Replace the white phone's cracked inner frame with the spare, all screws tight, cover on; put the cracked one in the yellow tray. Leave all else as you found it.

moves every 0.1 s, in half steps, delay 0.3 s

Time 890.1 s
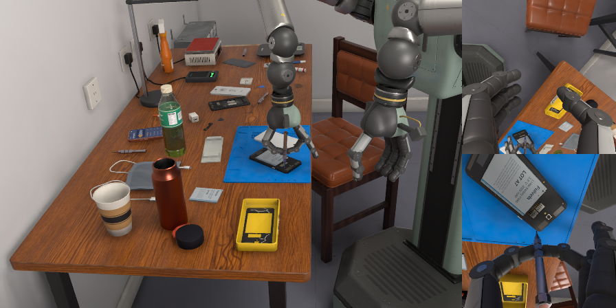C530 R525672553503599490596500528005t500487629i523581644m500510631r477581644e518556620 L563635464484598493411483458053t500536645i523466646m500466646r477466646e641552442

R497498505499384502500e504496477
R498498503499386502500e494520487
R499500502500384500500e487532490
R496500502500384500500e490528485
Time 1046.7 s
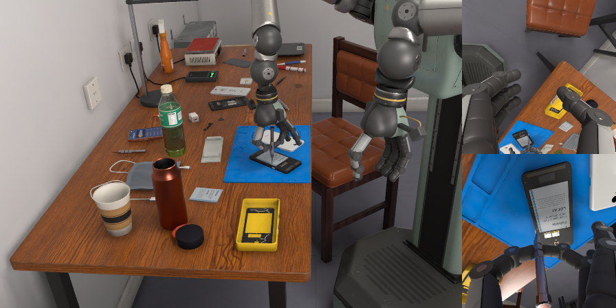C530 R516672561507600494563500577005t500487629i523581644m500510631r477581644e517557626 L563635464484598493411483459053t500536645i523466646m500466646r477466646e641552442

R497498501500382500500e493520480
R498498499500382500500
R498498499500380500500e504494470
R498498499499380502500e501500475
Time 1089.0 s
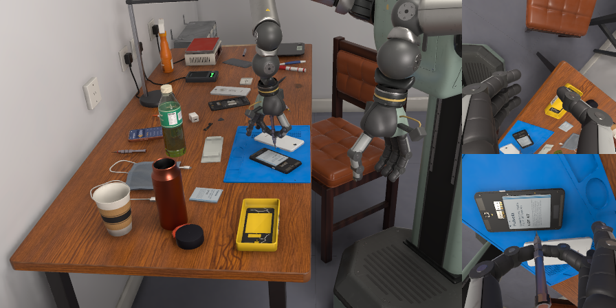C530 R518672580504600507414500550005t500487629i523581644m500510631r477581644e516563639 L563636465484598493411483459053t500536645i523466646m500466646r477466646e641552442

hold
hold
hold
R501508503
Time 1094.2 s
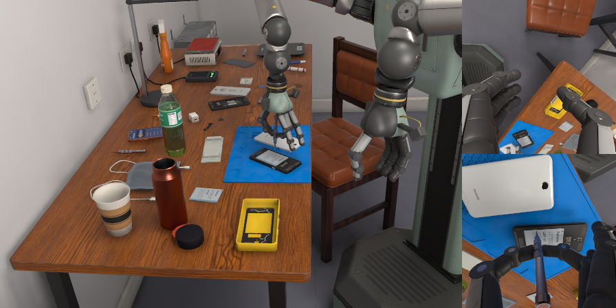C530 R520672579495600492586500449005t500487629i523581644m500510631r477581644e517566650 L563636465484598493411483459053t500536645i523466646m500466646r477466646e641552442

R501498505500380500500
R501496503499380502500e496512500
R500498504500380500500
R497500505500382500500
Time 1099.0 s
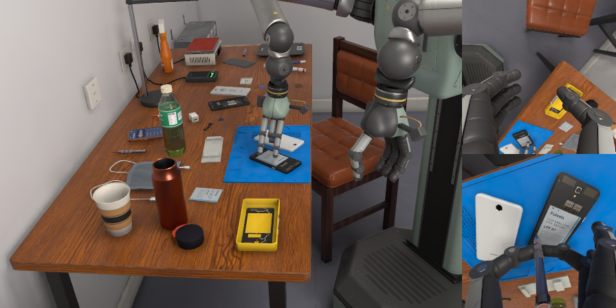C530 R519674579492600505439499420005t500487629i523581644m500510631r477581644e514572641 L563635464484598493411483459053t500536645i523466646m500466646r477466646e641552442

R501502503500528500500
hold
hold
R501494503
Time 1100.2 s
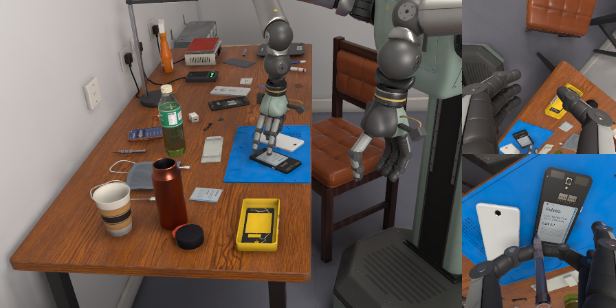C530 R519672578491600501484500401005t500487629i523581644m500510631r477581644e515568642 L563635465484598493411483458053t500536645i523466646m500466646r477466646e641552442

R505500503500382500500e506496525
R505500503500380500500
R502498504500382500500
R501498505500382500500e507494516
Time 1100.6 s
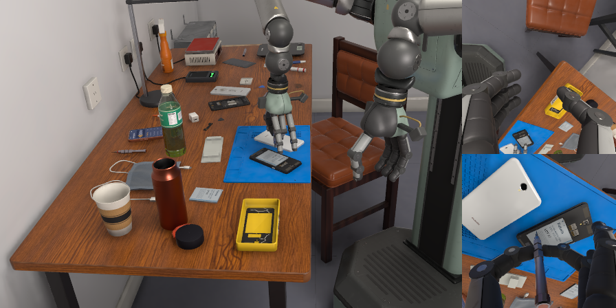C530 R520672579493600494567500426005t500487629i523581644m500510631r477581644e517566647 L563635465484598493411483459053t500536645i523466646m500466646r477466646e641552442

R501498505500382500500
R502498504500382500500
R501498503500380500500e497504501
R500498504499380502500
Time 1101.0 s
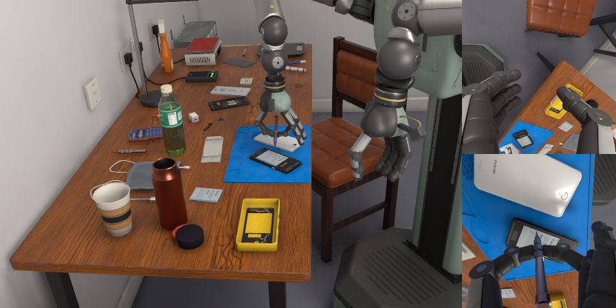C530 R520672580499600491600500494005t500487629i523581644m500510631r477581644e518565651 L563636465484598493411483459053t500536645i523466646m500466646r477466646e641552442

R500500504499380502500e493518496
R498498503500380500500
R498500503500380500500
R496498502500382500500
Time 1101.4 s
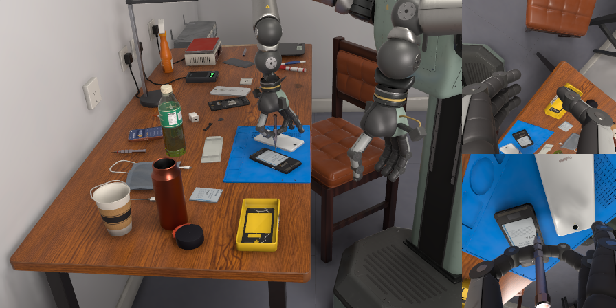C530 R520672580506600493567501574005t500487629i523581644m500510631r477581644e518567651 L563636465484598493411483459053t500536645i523466646m500466646r477466646e641552442

R499498502500382500500e493498468
R497498501500382500500
R497500501499382502500
R498498499499380502500
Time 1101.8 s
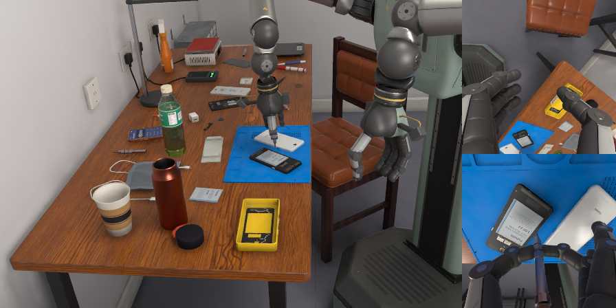C530 R519672581509600501484500599005t500487629i523581644m500510631r477581644e516566646 L563635465484598493411483459053t500536645i523466646m500466646r477466646e641552442

R499498497500380500500e502476466
R499498497500382500500
R499498497500390500500
R502498501500432500500
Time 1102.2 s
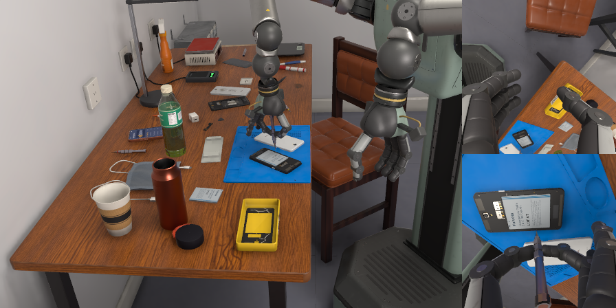C530 R518672580504600507413500550005t500487629i523581644m500510631r477581644e516562639 L563636465484598493411483459053t500536645i523466646m500466646r477466646e641552442

R502500501500476500500
hold
R501498503
R501500503
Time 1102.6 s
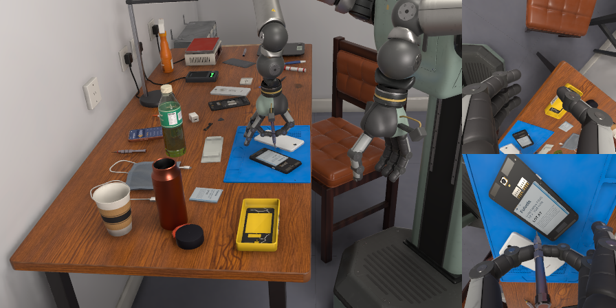C530 R518672580499600509400500499005t500487629i523581644m500510631r477581644e517560636 L563636465484598493411483459053t500536645i523466646m500466646r477466646e641552442

R502508501
R502514501
R502510501
R502502501498508499500
R502502504498548499500e499506506
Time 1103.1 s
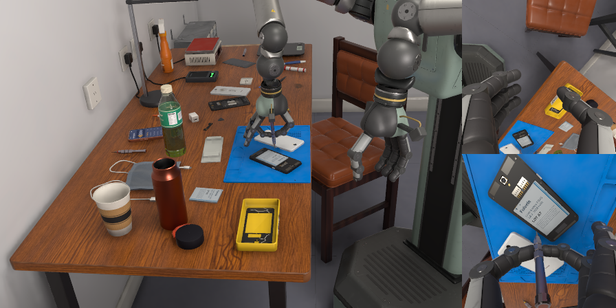C530 R518674580500600509400500499005t500487629i523581644m500510631r477581644e516561635 L563636465484598493411483459053t500536645i523466646m500466646r477466646e641552442

R501502505500592500500
R501502505500614500500
R503502507500622500500
R505502508500622500500e499524530
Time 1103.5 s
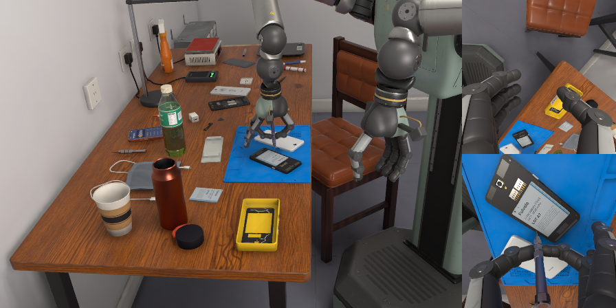C530 R518674580502600508403500523005t500487629i523581644m500510631r477581644e516562637 L563635465484598493411483459053t500536645i523466646m500466646r477466646e641552442

R504502505500620500500
R505502503500618500500
R507502504500620500500
R505502503500620500500e503520530
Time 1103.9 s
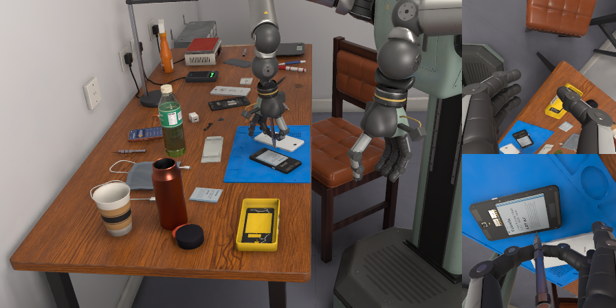C530 R519674581507600503457500590005t500487629i523581644m500510631r477581644e516567644 L563636465484598493411483459053t500536645i523466646m500466646r477466646e641552442

R506502501500622500500
R507502500500620500500
R505502499500620500500e501518517
R504502498500620500500
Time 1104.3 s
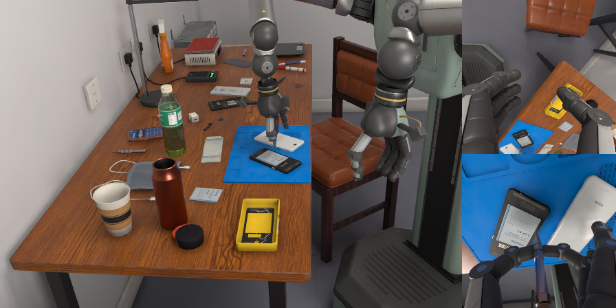C530 R519674581507600496542501591005t500487629i523581644m500510631r477581644e516572652 L563635465484598493411483459053t500536645i523466646m500466646r477466646e641552442

R504502498501622498500
R504502498500622500500e497506493
R502502497500620500500
R501502498500620500500
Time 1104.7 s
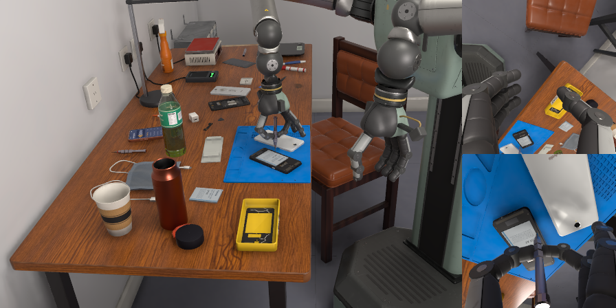C530 R520674580501600491597501524005t500487629i523581644m500510631r477581644e517576655 L563636465484598493411483459053t500536645i523466646m500466646r477466646e641552442

R501502498500620500500e492504479
R499502497500620500500
R498502499500620500500
R498502499500620500500e493484465
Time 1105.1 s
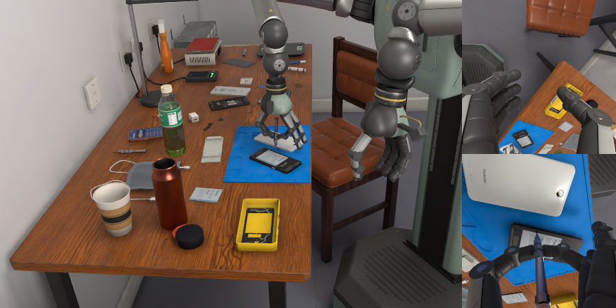C530 R520674579493600493572500431005t500487629i523581644m500510631r477581644e516576652 L563636465484598493411483459053t500536645i523466646m500466646r477466646e641552442

R497502501500620500500e495478462
R496502502500622500500e497476461
R496502502500620500500e498482468
R496502502500620500500
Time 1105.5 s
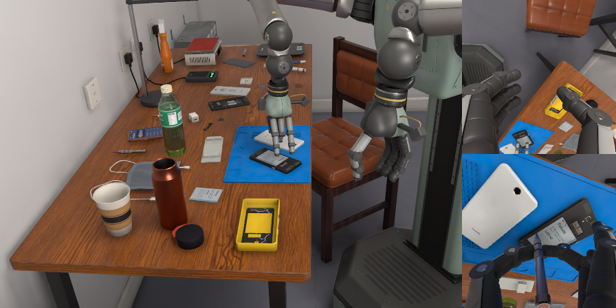C530 R519674579491600499503500400005t500487629i523581644m500510631r477581644e514574644 L563635465484598493411483459053t500536645i523466646m500466646r477466646e641552442

R498502503500612500500e495512488
R498502503500572500500
R501502503
hold
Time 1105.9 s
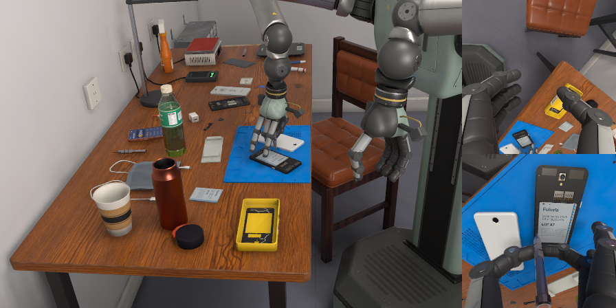C530 R518674579494600506424499435005t500487629i523581644m500510631r477581644e514572640 L563636464484598493411483459053t500536645i523466646m500466646r477466646e641552442

hold
hold
R501494503e502488501
R499486502500492500500e506472494
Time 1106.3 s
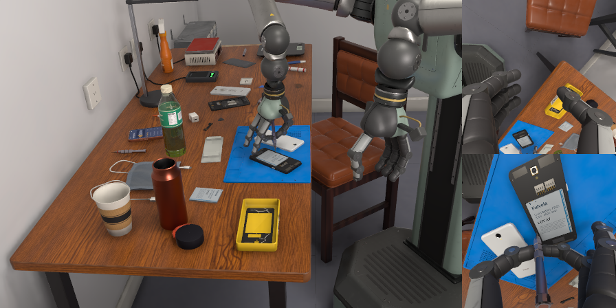C530 R518674579495600507412499452005t500487629i523581644m500510631r477581644e513573640 L563636465484598493411483459053t500536645i523466646m500466646r477466646e641552442

R500486500500450500500e508466495
R504492498500406500500e506476501
R505498499498388499500e505492508
R504500500498382499500
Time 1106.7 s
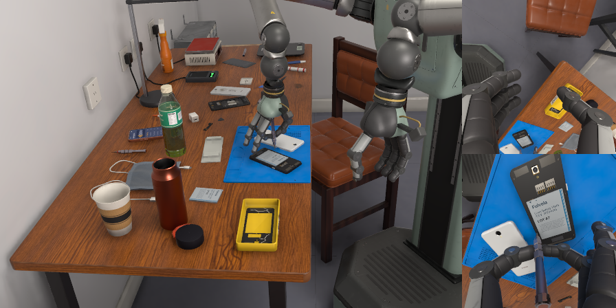C530 R518672579494600507421500438005t500487629i523581644m500510631r477581644e515568639 L563636465484598493411483458053t500536645i523466646m500466646r477466646e641552442

R504498500500382500500
R504498500499382502500
R505498503500382500500
R505500503500382500500e506498525
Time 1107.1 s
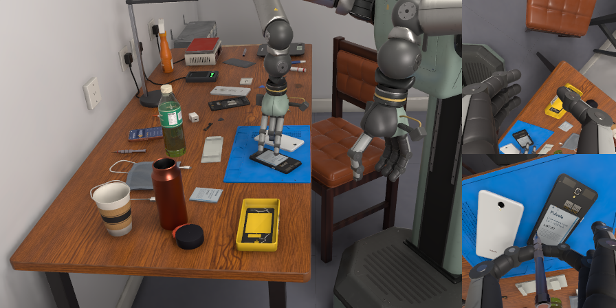C530 R519672579491600500496500400005t500487629i523581644m500510631r477581644e516567643 L563635465484598493411483459053t500536645i523466646m500466646r477466646e641552442

R504500505500380500500
R504498505500380500500e507496520
R504498505500382500500
R502498504500382500500e504492509
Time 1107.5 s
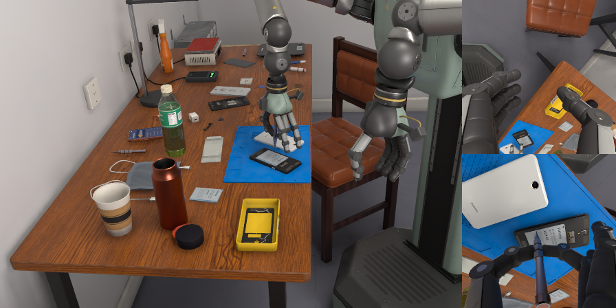C530 R520672579494600493575500434005t500487629i523581644m500510631r477581644e517567649 L563636465484598493411483458053t500536645i523466646m500466646r477466646e641552442

R501500505498382499500
R500498504497380501500e500504500
R500498504499380502500e495516497
R500498504500382500500
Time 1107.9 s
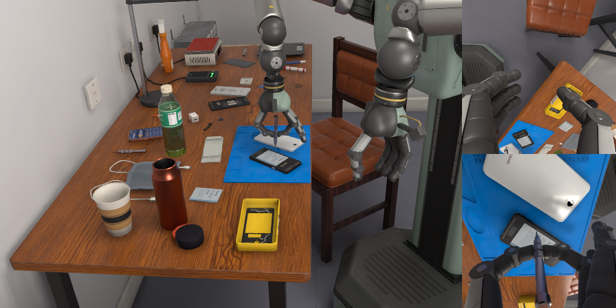C530 R520672580502600491596500527005t500487629i523581644m500510631r477581644e518565651 L563635465484598493411483459053t500536645i523466646m500466646r477466646e641552442

R500500504500382500500
R496498502499380502500e495496474
R496498502499382502500
R499498502500382500500
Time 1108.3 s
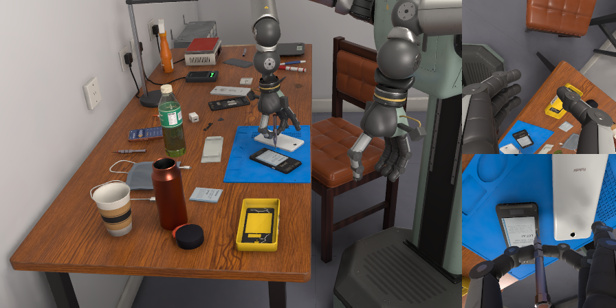C530 R520672580507600495549500587005t500487629i523581644m500510631r477581644e517566650 L563636465484598493411483459053t500536645i523466646m500466646r477466646e641552442

R497498501500382500500e495492465
R498500499500380500500e492506474
R498500499500382500500
R498498499499384502500
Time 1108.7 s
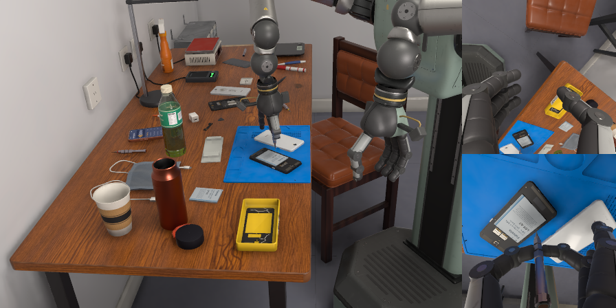C530 R519672581507600504452500588005t500487629i523581644m500510631r477581644e516564643 L563635465484598493411483459053t500536645i523466646m500466646r477466646e641552442

R499498497499380502500
R501498498500388500500
R500498500500432500500
R502498501500476500500
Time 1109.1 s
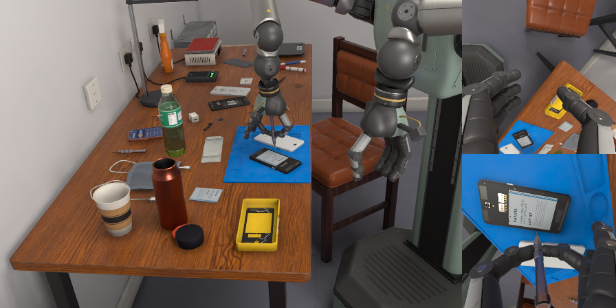C530 R518672580502600508404500529005t500487629i523581644m500510631r477581644e516563638 L563636465484598493411483459053t500536645i523466646m500466646r477466646e641552442

hold
hold
R501508503
R501516503
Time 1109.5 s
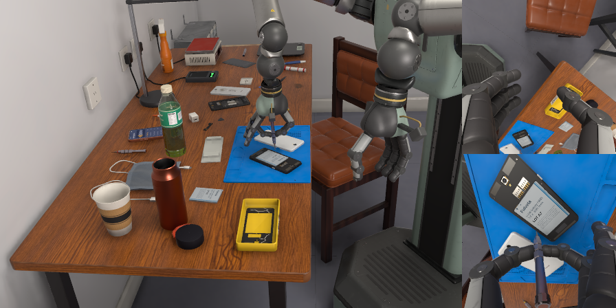C530 R518672580499600508400500498005t500487629i523581644m500510631r477581644e516562637 L563636465484598493411483459053t500536645i523466646m500466646r477466646e641552442

R502512501
R502502501500508500500
R502502504500550500500e498506503
R501502505500594500500
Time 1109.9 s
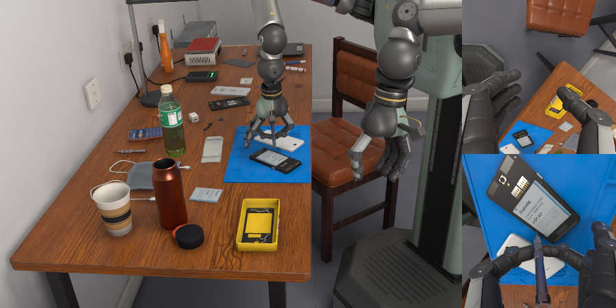C530 R518674580499600508400500499005t500487629i523581644m500510631r477581644e516563636 L563635465484598493411483459053t500536645i523466646m500466646r477466646e641552442

R501502505500614500500
R503502507500620500500e497526528
R503502507500622500500
R506502506500620500500
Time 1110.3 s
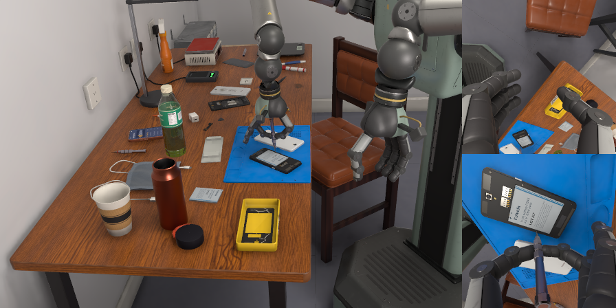C530 R518674580504600507415500553005t500487629i523581644m500510631r477581644e515566639 L563636464484598493411483459053t500536645i523466646m500466646r477466646e641552442

R507502504500620500500e501524533
R505502503500620500500e503520534
R505502503500620500500
R506502501500620500500e504518528
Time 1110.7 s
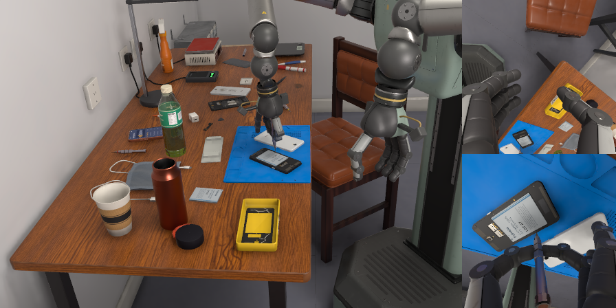C530 R519674581508600500499500600005t500487629i523581644m500510631r477581644e515571647 L563635465484598493411483459053t500536645i523466646m500466646r477466646e641552442

R504502500500620500500
R505502499500620500500
R505502499500620500500e501512510
R503502499500622500500
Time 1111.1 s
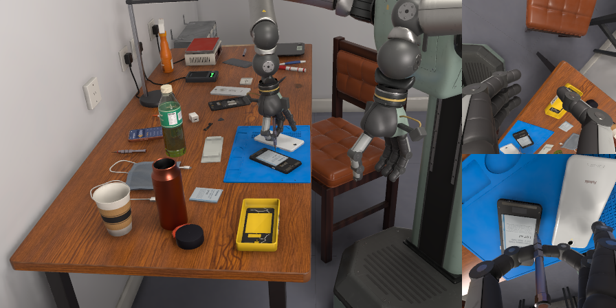C530 R520674581505600493577501563005t500487629i523581644m500510631r477581644e517574654 L563636465484598493411483458053t500536645i523466646m500466646r477466646e641552442

R504502498500622500500
R502502497501620498500e494508487
R501502498501620498500
R501502498500620500500
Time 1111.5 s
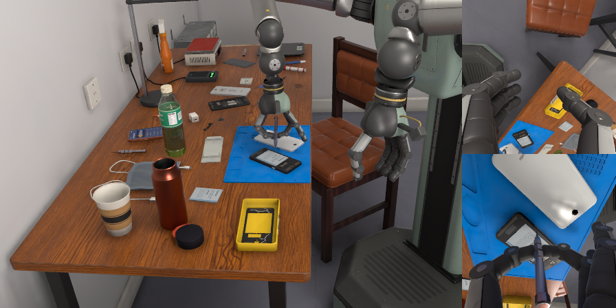C530 R520674580499600491600501490005t500487629i523581644m500510631r477581644e517577655 L563635465484598493411483459053t500536645i523466646m500466646r477466646e641552442

R499502497502620501500e490502471
R498502499500620500500e493486461
R497502501500620500500e495478462
R497502501500620500500e496476460
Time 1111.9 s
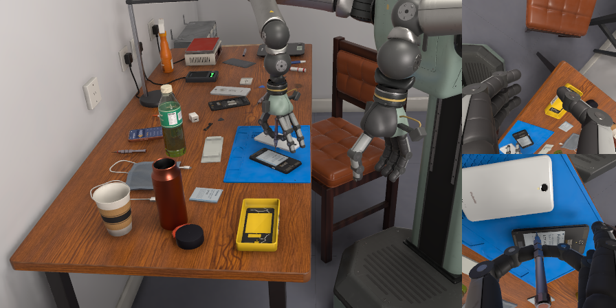C530 R520674579492600495555500416005t500487629i523581644m500510631r477581644e515578650 L563636465484598493411483459053t500536645i523466646m500466646r477466646e641552442

R496502502500622500500e496480463
R496502502501622498500
R498502503501620498500e498490476
R499502506500612500500e502484478
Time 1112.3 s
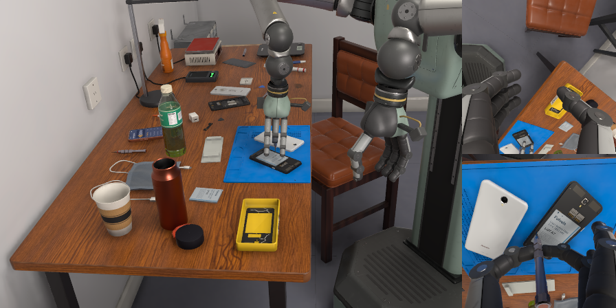C530 R519674579491600503459499409005t500487629i523581644m500510631r477581644e514573643 L563635464484598493411483459053t500536645i523466646m500466646r477466646e641552442

R500502504500570500500
R501502503500526500500
hold
hold
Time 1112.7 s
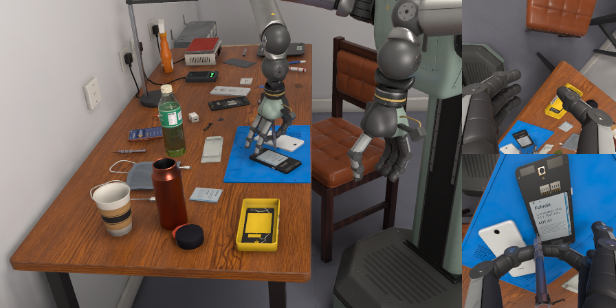C530 R518674579496600507413500452005t500487629i523581644m500510631r477581644e514571639 L563636464484598493411483459053t500536645i523466646m500466646r477466646e641552442

R501494503
R501486503500492500500
R500486500500450500500
R503494499500406500500e503486502
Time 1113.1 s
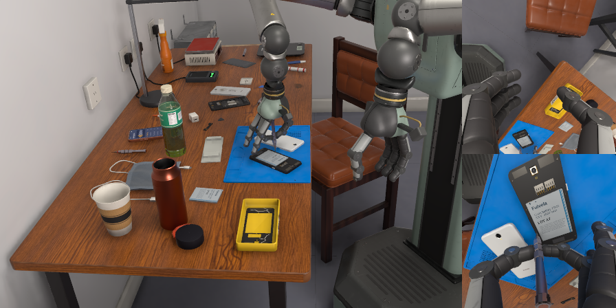C530 R518674579496600507412500452005t500487629i523581644m500510631r477581644e514571639 L563636465484598493411483459053t500536645i523466646m500466646r477466646e641552442

R505498499500386500500
R505498499499380502500
R504498500498380499500e507492520
R505500503500382500500
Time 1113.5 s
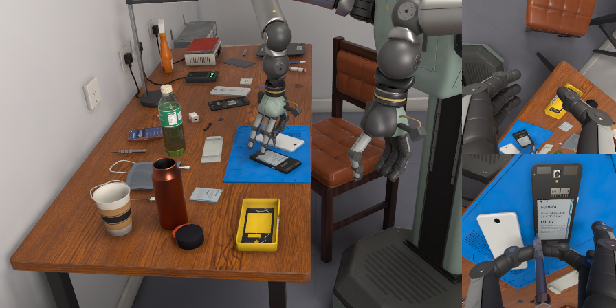C530 R518672579492600504453500412005t500487629i523581644m500510631r477581644e515568641 L563635465484598493411483459053t500536645i523466646m500466646r477466646e641552442

R506500501500380500500
R505498503500380500500e506496525
R504498505500382500500
R504498505498382499500e508492521
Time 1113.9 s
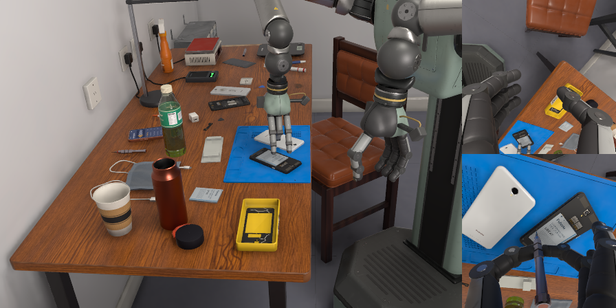C530 R519672579492600496539500408005t500487629i523581644m500510631r477581644e516567646 L563636465484598493411483459053t500536645i523466646m500466646r477466646e641552442

R502500504498382499500
R502498504499380502500
R501498505499380502500
R500498504500380500500e497508501
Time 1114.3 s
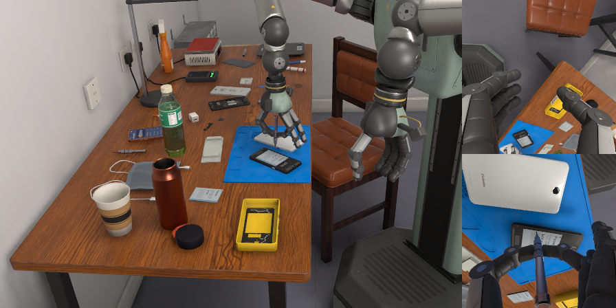C530 R520672579498600491596500472005t500487629i523581644m500510631r477581644e518565651 L563636465484598493411483459053t500536645i523466646m500466646r477466646e641552442

R500498504500382500500
R500500504500380500500e493514491
R498500503500382500500
R498498503500382500500
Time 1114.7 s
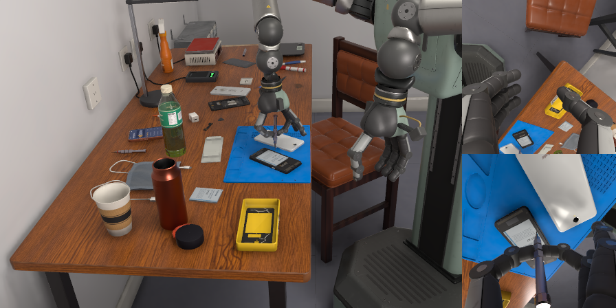C530 R520672580505600493575500566005t500487629i523581644m500510631r477581644e518566651 L563635465484598493411483459053t500536645i523466646m500466646r477466646e641552442

R497496501499382502500
R497498501499382502500e493498473
R497500501500380500500
R497500501500382500500
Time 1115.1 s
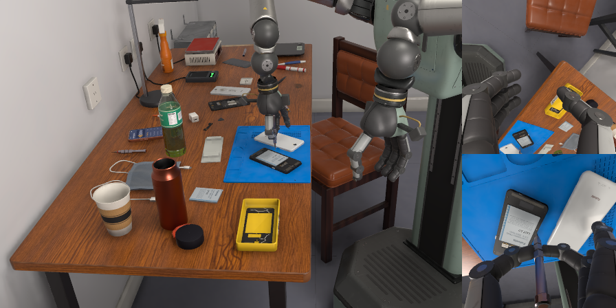C530 R519672581508600499507500600005t500487629i523581644m500510631r477581644e517566647 L563635465484598493411483459053t500536645i523466646m500466646r477466646e641552442

R498498499500382500500
R499498497500382500500
R501498498500382500500e504476470
R501498498500390500500
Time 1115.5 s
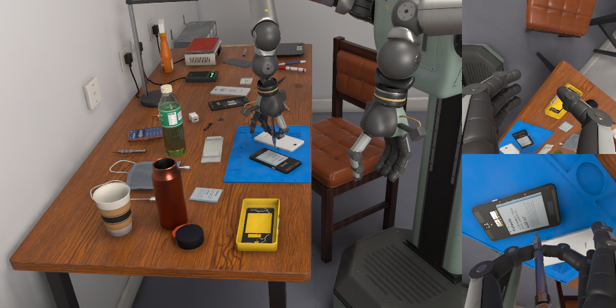C530 R518672580505600507419500559005t500487629i523581644m500510631r477581644e516564640 L563636465484598493411483459053t500536645i523466646m500466646r477466646e641552442

R500498500500432500500
R502498501498474499500
R501500503
hold
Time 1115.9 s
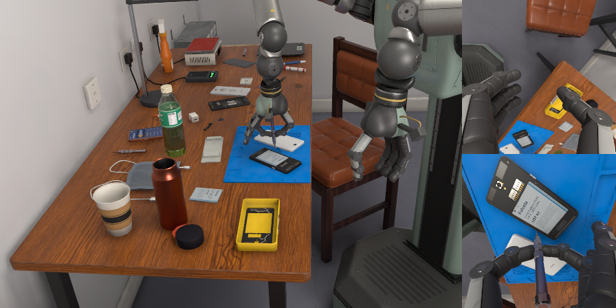C530 R518672580500600509400500501005t500487629i523581644m500510631r477581644e517560635 L563636464484598493411483459053t500536645i523466646m500466646r477466646e641552442

hold
R502506501
R502514501
R502512501
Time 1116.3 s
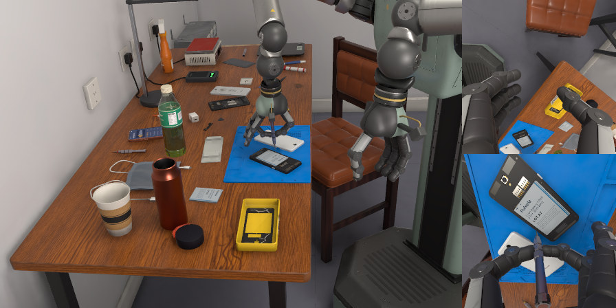C530 R518672580500600508400500499005t500487629i523581644m500510631r477581644e517560636 L563635465484598493411483459053t500536645i523466646m500466646r477466646e641552442

R502504501499508502500
R502502504499550502500e499508506
R501502505500594500500
R500502507500616500500
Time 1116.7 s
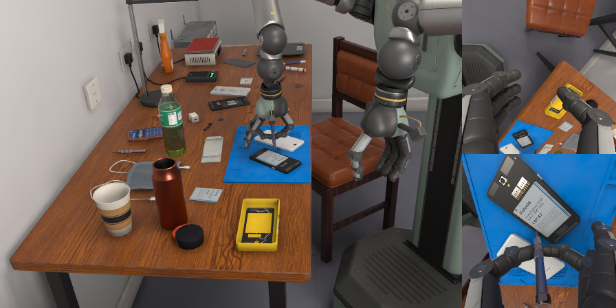C530 R518674580500600508400500501005t500487629i523581644m500510631r477581644e516561636 L563635465484598493411483459053t500536645i523466646m500466646r477466646e641552442

R503502507500620500500e495524527
R505502508500618500500
R504502505500622500500
R505502503500620500500e500522535
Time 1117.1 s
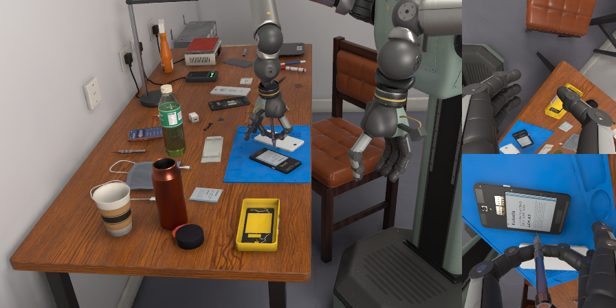C530 R518674581505600506429500570005t500487629i523581644m500510631r477581644e516565641 L563635465484598493411483459053t500536645i523466646m500466646r477466646e641552442

R505502503500620500500
R505502503500620500500
R506502501500620500500e503520527
R506502501500620500500
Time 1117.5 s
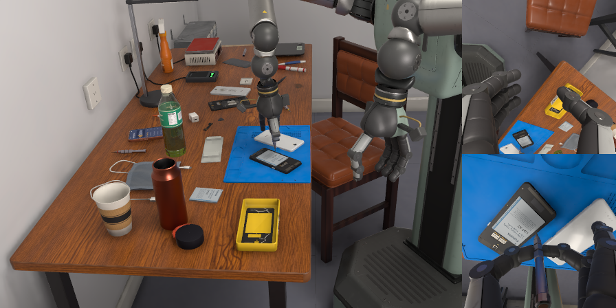C530 R519674581508600498522500598005t500487629i523581644m500510631r477581644e516570648 L563636465484598493411483459053t500536645i523466646m500466646r477466646e641552442

R507502500500620500500
R505502499500620500500e500514507
R504502498500618500500
R501502498500620500500
